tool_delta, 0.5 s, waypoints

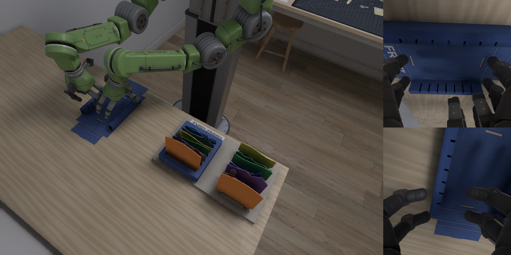R -345 696 590, 3 100 7, 96 -1 -27, 48, tips 18 -32 130, 18 32 130, -18 31 130, -18 -32 130. L -255 702 586, -30 94 17, -49 0 -87, 113, tips 19 65 147, 18 -64 147, -18 -66 147, -18 66 147. Base. Camera 1574, 5 82 56, 100 -6 0

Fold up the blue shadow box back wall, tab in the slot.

R462508500500498458501t500501500i500500500m500500500r500500500 L519500484501500501502t500501500i500498500m500500499r500500500 B500500500
